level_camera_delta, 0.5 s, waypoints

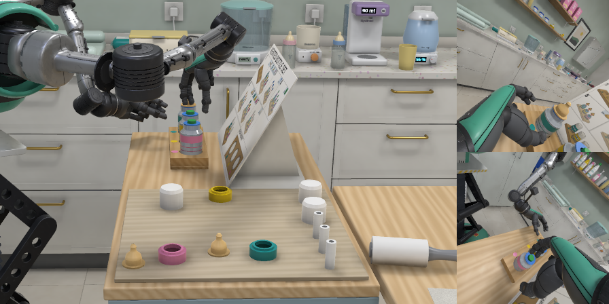R -65 468 1762, -1 100 2, -55 -2 83, 62, tips 15 8 124, 24 85 126, 6 85 125, -10 40 66, -22 39 59. L -167 552 1987, 93 36 9, 10 1 -100, 66, tips 15 -6 124, 24 -87 126, 6 -87 125, -10 -40 66, -22 -39 60. Base. Camera 642, 1 32 95, 100 -2 0

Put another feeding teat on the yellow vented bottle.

R526532306499506499500t500500500i500500500m500500500r500500500l500500500 L500500500500500500501t500500500i500500500m500500500r500500500l500500500 B500500500
